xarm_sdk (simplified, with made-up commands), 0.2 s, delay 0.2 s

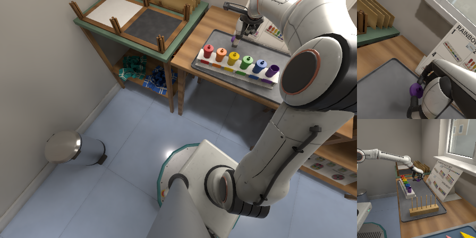R 688 365 44, 0 0 -100, 96 29 0, 22, tips 24 37 155, 24 98 156, 9 62 95, -14 57 85, -30 57 77. Base. Camera -15 193 550, 28 23 -93, 63 -78 0
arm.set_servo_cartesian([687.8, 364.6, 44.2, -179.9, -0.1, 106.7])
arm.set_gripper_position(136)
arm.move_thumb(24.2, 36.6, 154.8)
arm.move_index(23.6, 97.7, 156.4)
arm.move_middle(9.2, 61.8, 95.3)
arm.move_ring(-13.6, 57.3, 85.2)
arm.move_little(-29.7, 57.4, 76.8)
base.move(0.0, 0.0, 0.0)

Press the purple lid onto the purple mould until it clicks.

arm.set_servo_cartesian([670.9, 320.3, 104.2, -176.7, 0.3, 106.7])
arm.set_gripper_position(42)
arm.move_thumb(25.2, 52.6, 148.8)
arm.move_index(26.6, 80.7, 149.4)
arm.move_middle(9.2, 62.8, 89.9)
arm.move_ring(-14.8, 58.9, 79.6)
arm.move_little(-30.1, 58.8, 72.7)
base.move(-0.1, 0.1, 0.0)
